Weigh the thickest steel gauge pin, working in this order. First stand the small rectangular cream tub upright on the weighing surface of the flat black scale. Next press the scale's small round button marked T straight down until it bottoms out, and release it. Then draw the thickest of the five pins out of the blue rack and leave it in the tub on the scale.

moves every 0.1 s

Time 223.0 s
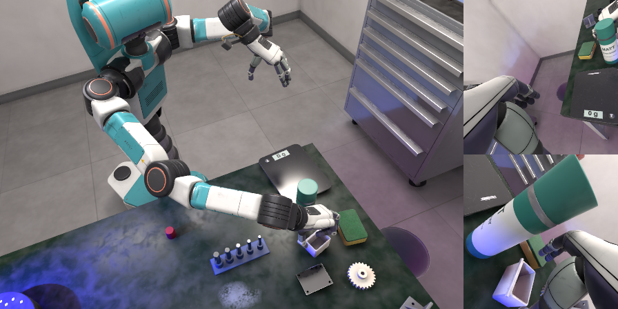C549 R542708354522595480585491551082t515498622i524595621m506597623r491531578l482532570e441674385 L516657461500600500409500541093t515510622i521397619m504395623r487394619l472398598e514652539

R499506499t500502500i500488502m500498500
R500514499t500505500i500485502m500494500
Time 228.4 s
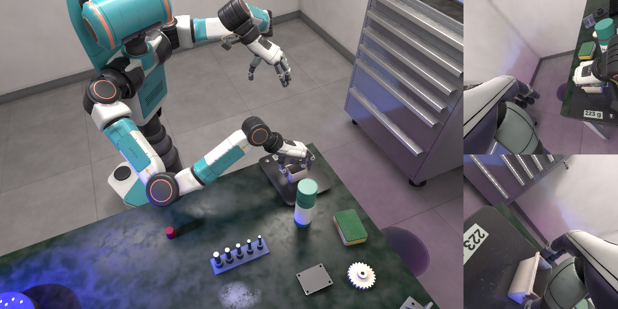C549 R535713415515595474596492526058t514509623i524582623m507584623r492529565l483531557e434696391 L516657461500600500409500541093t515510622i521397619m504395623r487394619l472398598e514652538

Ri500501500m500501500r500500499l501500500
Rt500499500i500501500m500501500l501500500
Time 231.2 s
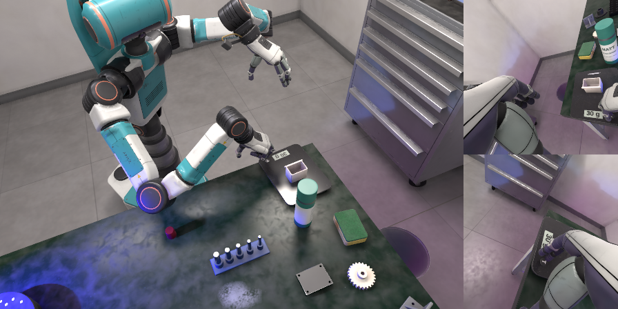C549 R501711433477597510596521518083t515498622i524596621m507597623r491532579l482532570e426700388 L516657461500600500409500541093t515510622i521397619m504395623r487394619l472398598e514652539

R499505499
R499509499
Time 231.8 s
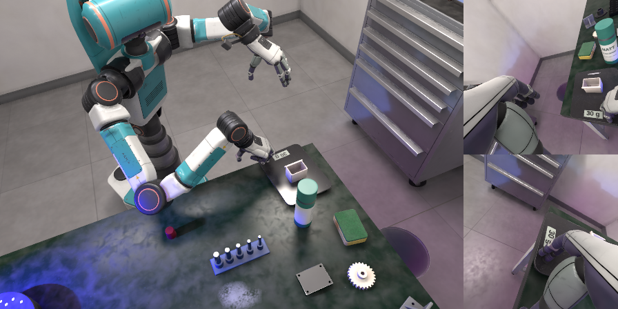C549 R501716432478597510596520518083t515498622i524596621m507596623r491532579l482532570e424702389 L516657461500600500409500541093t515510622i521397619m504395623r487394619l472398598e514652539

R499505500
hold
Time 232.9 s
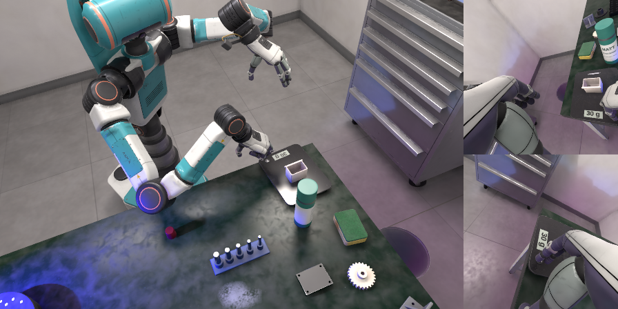C549 R500710432479597510597520512068t515503622i524582623m506590622r491532579l482532570e426699388 L516657461500600500409500541093t515510622i521397619m504395623r487394619l472398598e514652539

R490470475497516499500t500510500i500495500m500489500e492472477
R486480465497516498500t500508500i500497500m500489500e479473474
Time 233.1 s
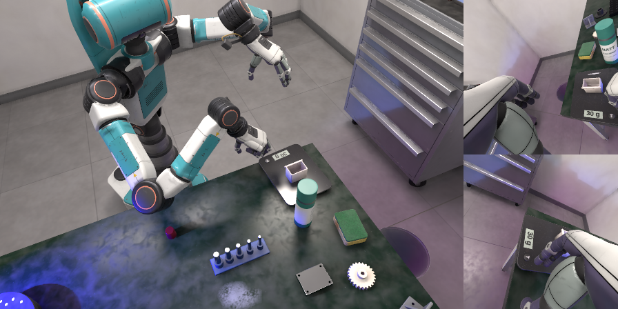C549 R498700426482598510598519496052t515511622i524575623m506582623r491532579l482532570e425692382 L516657461500600500409500541093t515510622i521397619m504395623r487394619l472398598e514652539

R483489459497515498500t500507500m500495500e470480476
R482494456497514499500t500508500m500496500
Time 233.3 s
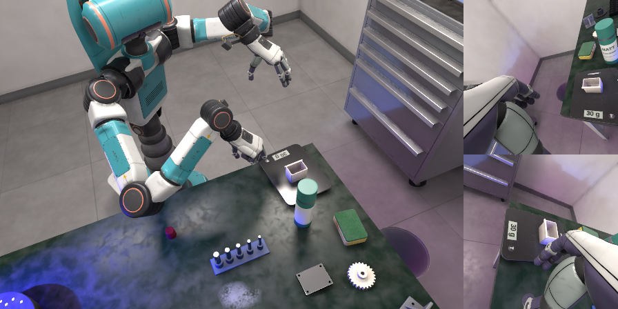C549 R495698417485598510597516484044t515516622i524574623m506576623r491532579l482532570e418688376 L516657461500600500409500541093t515510622i521397619m504395623r487394619l472398598e514652539

R482498455497514499500t500499500i499498500m500499500
R482498454497515498500t501503499i499495499m500495499r500499497l500500499
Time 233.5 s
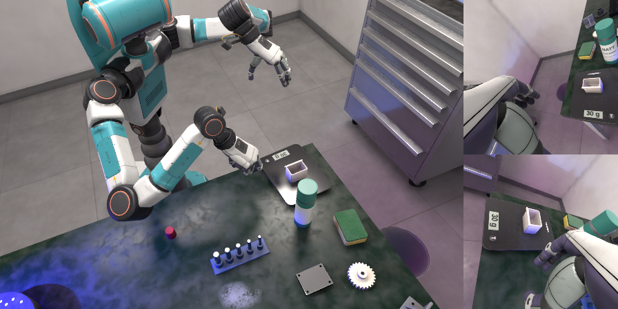C549 R492697406487599509595515473040t515519622i524573623m506575623r491532579l482532570e411686373 L516657461500600500409500541093t515510622i521397619m504395623r487394619l472398598e514652539

R481498454497514498500t500499500i500499500m500498500r500500499l500500501
R482498454497514499500t500503500i500501500
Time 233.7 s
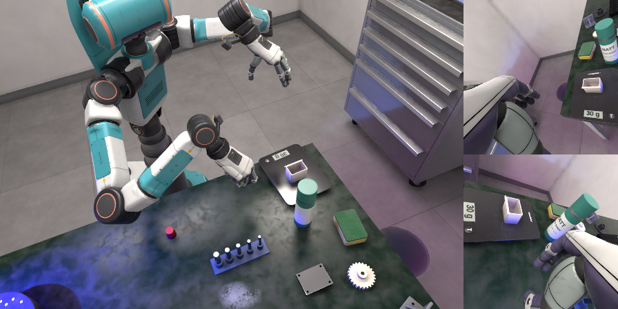C549 R488697396490599509592513463037t515519621i523571622m506572622r491531578l482532569e403684370 L516657461500600500409500541093t515510622i521397619m504395623r487394619l472398598e514652539

R482498454497514499500t500501500
R482498454497515498500t500507499i500498500m500497500r500499498l500500499
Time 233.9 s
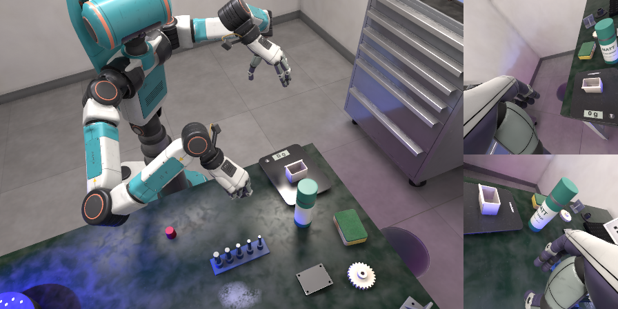C549 R486697388491599508588512455038t515519622i523572623m506573622r491532578l482532570e397682368 L516657461500600500409500541093t515510622i521397619m504395623r487394619l472398598e514652539

R482497454497515498500t500501500i500501500m500500501r500499500l500501501
R482498455497514499500t500502500i500501500m500499500l500501501
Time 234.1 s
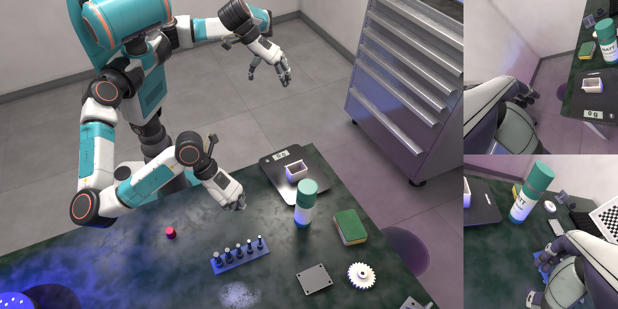C549 R481696374494600507581509442033t515523621i523571623m506571623r491531578l482532570e391680367 L516657461500600500409500541093t515510622i521397619m504395623r487394619l472398598e514652539

R482498455497514499500t500499501m500502500
R482498455497513498500r500500499
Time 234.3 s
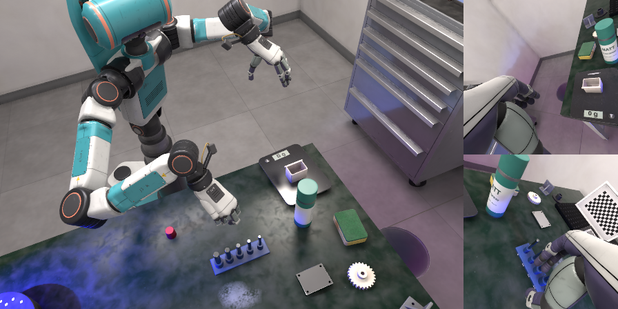C549 R478696364496600505575507434035t515522622i523573623m506572623r491531579l482532570e385677366 L516657461500600500409500541093t515510622i521397619m504395623r487394619l472398598e514652539

R482500455497513498500
R483503457497513499500
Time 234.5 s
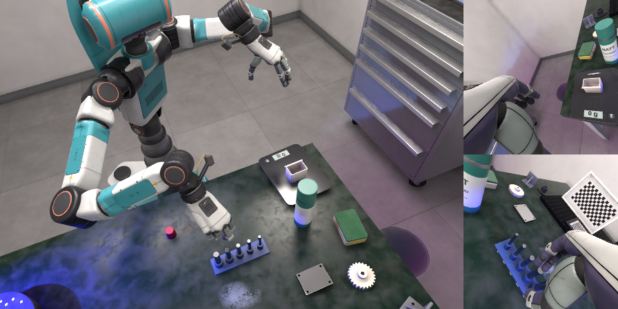C549 R474696354498600504568504426036t515522622i523573623m506573623r491531578l482532570e381675366 L516657461500600500409500541093t515510622i521397619m504395623r487394619l472398598e514652539

R487508468497513499500
R492511480496513499500
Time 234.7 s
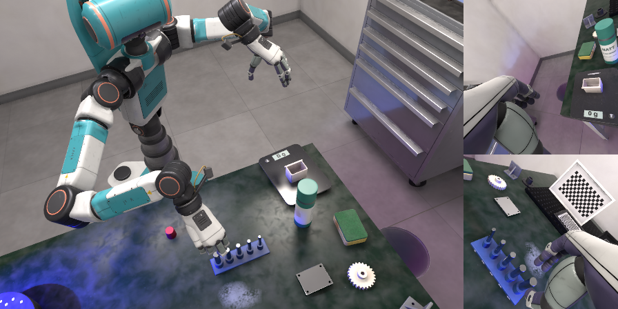C549 R472698346499600502560502420036t515522622i523573623m506573623r491531578l482532570e378674365 L516657461500600500409500541093t515510622i521397619m504395623r487394619l472398598e514652539

R496507491497508499500
hold
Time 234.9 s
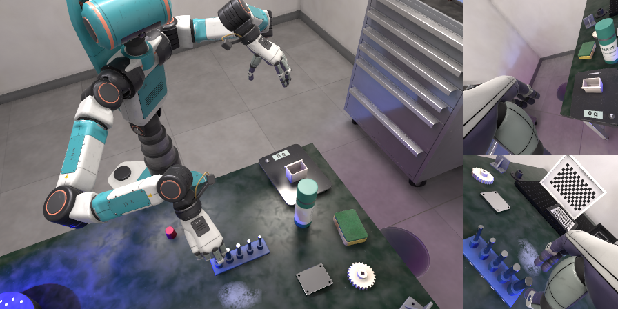C549 R471700343500600500554500416036t515522622i523573623m506573623r491531578l482532570e378675366 L516657461500600500409500541093t515510622i521397619m504395623r487394619l472398598e514653539

hold
hold
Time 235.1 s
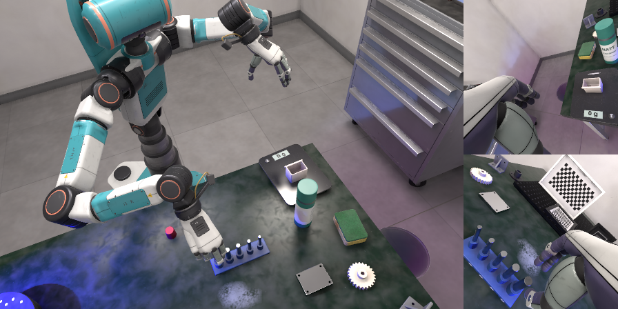C549 R471699343500600500554500416036t515522622i523573623m506573623r491531578l482532570e377675366 L516657461500600500409500541093t515510622i521397619m504395623r487394619l472398598e514652539

R500507501t500502500m500499500
R500514501t500506500i500496500m500495500
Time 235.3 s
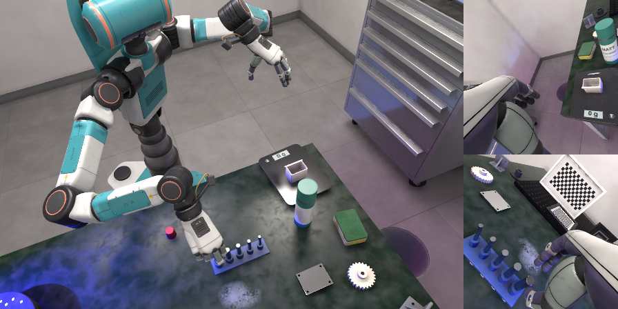C549 R471702343500600500554500416035t515523622i523573623m506573623r491531578l482532570e377675366 L516657461500600500409500541093t515510622i521397619m504395623r487394619l472398598e514652539

R500515501t500509500i500493500m500492500
R500513501t500511500i500490500m500490500
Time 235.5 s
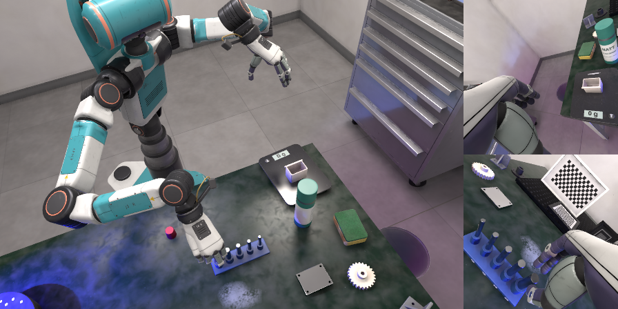C549 R471704343500600500554500416027t515527622i523569623m506569623r491531578l482532570e377676366 L516657461500600500409500541093t515510622i521397619m504395623r487394619l472398598e514652539

R499512501t500510500i500490499m500489500
R499511500t500504500i500496500m500495500
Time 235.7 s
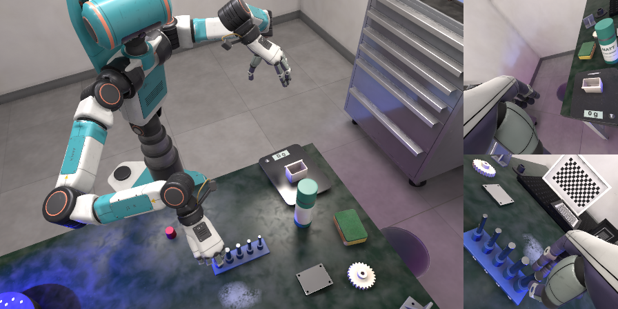C549 R471707343500600500554500416013t515534622i523563623m506562623r491531578l482532570e376676366 L516657461500600500409500541093t515510622i521397619m504395623r487394619l472398598e514652539

R500506500t500503500i500497500m500496500
Rt500500499i500502500m500499499
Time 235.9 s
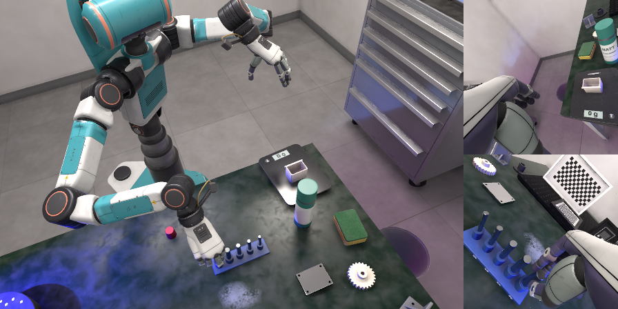C549 R471709343500600500554500416011t515535623i524561623m506560623r491531578l482532570e376677367 L516657461500600500409500541093t515510622i521397619m504395623r487394619l472398598e514652539

Rt501507497i500499499m500496498r500500498l501500499
Rt501513495i499496499m500494497r500499496l501499496
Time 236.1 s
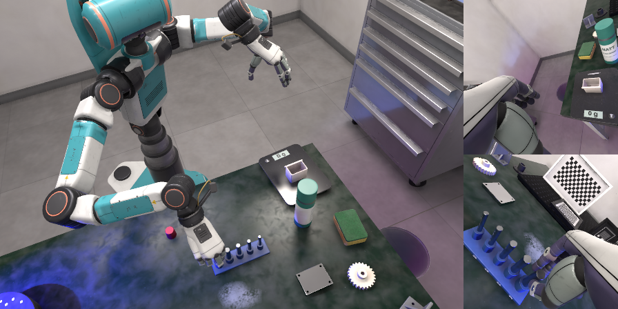C549 R471709343500600500554500416010t515536622i524562622m506560622r491531578l482532570e376677367 L516657461500600500409500541093t515510622i521397619m504395623r487394619l472398598e514652539

Rt501514494i499494498m499492497r500499496l502499496
Rr500499496l502499496
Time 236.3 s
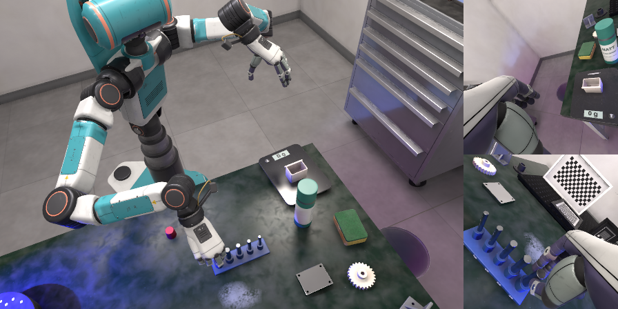C549 R471709343500600500554500416008t515537621i523561622m506559622r492530575l483532567e376677367 L516657461500600500409500541093t515510622i521397619m504395623r487394619l472398598e514652539

Rt501509496i499496499m500493497r500499496l501499496
Rt501509497m500494498r500499496l501499496
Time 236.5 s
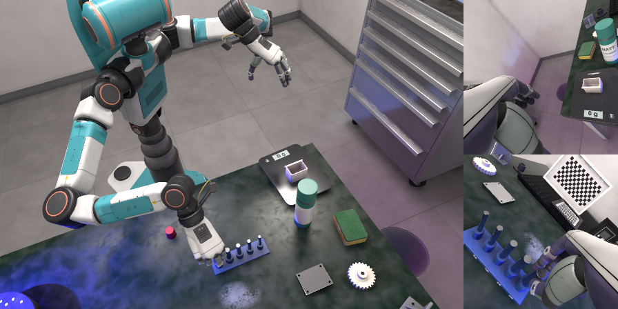C549 R471709343500600500554500416008t516537621i523561622m506559622r492530573l483531564e376677367 L516657461500600500409500541093t515510622i521397619m504395623r487394619l472398598e514652539

Rr500499496l501499496
Rr500499496l501500496
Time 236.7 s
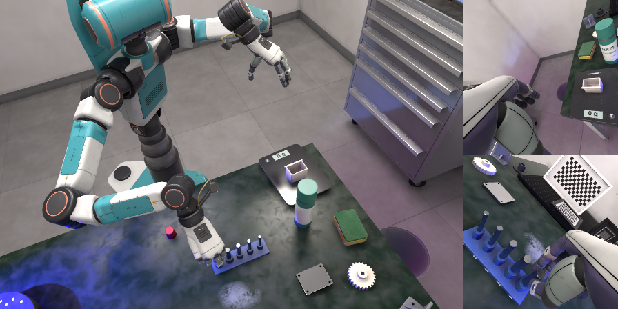C549 R471709343500600500554500416008t516537621i523561622m506558623r492529571l484530561e376677367 L516657461500600500409500541093t515510622i521397619m504395623r487394619l472398598e514652539

Rr500499496
R500498500r500499496l500500498
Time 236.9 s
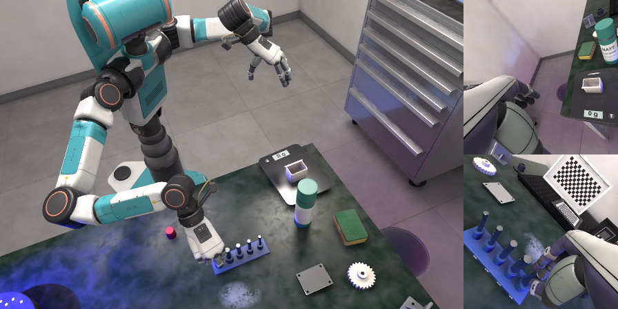C549 R471709343500600500554500416008t516537621i523561622m506558623r492528569l484530559e376677367 L516657461500600500409500541093t515510622i521397619m504395623r487394619l472398598e514652539

Rr500500496l500500498
hold
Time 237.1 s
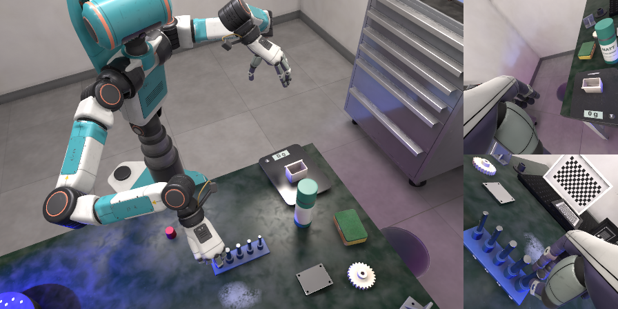C549 R471709343500600500554500416008t516537621i523561622m506558623r492528567l483530557e376677367 L516657461500600500409500541093t515510622i521397619m504395623r487394619l472398598e514652539

hold
R499499500t500509496r500500497l500501500
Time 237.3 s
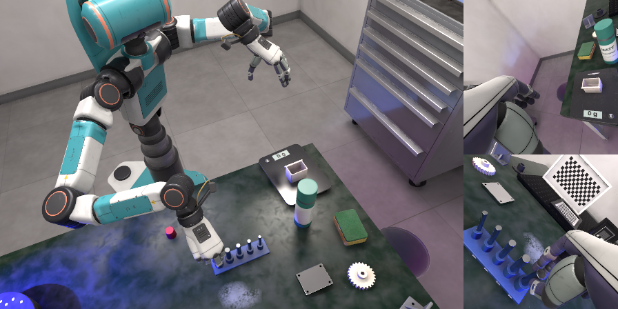C549 R471709343500600500554500416008t516537621i523561622m506558623r492528566l483530557e375677367 L516657461500600500409500541093t515510622i521397619m504395623r487394619l472398598e514652538

R501494500
R501485501
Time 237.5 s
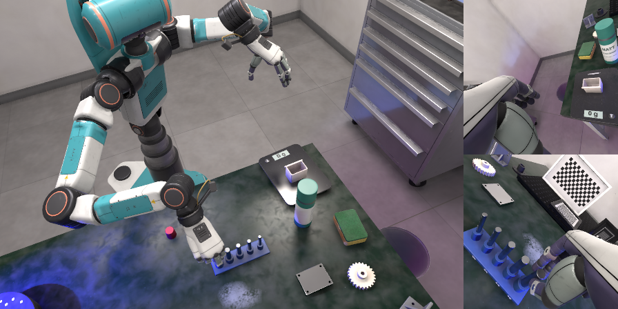C549 R471707343500600500554500416008t516537621i523561622m506558623r492528565l483531557e376677367 L516657461500600500409500541093t515510622i521397619m504395623r487394619l472398598e514652539

R500476501500499500500
R499470500500497500500
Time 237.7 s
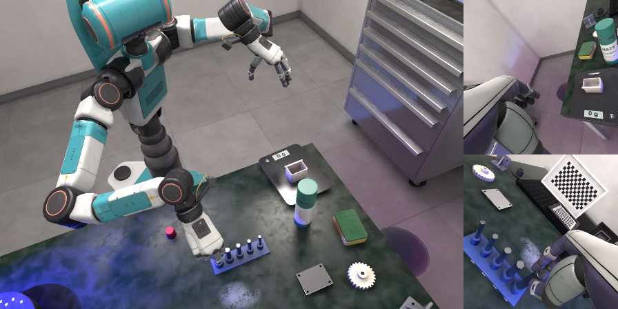C549 R471701343500600500555500417008t516537621i523561622m506558623r492528565l483531557e377676366 L516657461500600500409500541093t515510622i521397619m504395623r487394619l472398598e514652539

R502463502500493500500t499510497i500495499
R505457507501490500500t500512496i499494499m500493497
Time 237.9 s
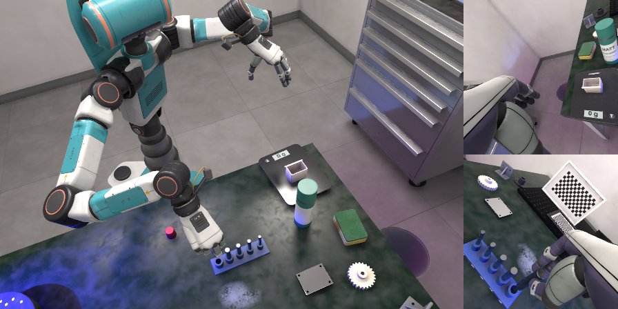C549 R472692344500600500560500420008t515537621i524561622m506558623r492528565l483531557e378674365 L516657461500600500409500541093t515510622i521397619m504395623r487394619l472398598e514652539

R514462516501488500500t500513495i499493498m500492496 L499500500
R525476526500487500500t501514494i499493498
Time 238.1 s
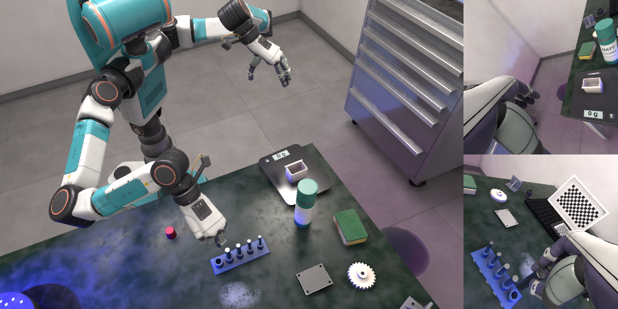C549 R476685349500600500568500427007t515537621i523561622m506558622r492528565l483531556e383673365 L516657461500600500409500541093t515510622i521397619m504395623r487394619l472398598e514652539

R533489534500488500500
R536496537500489500500
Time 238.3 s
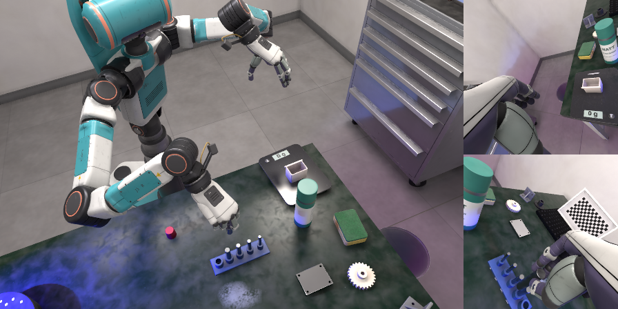C549 R483683357500600500574500433007t515537621i524561622m506558622r492528565l483531557e391675365 L516657461500600500409500541093t515510622i521397619m504395623r487394619l472398598e514653539

R536498537500489500500
R535499537500489500500 L500499500
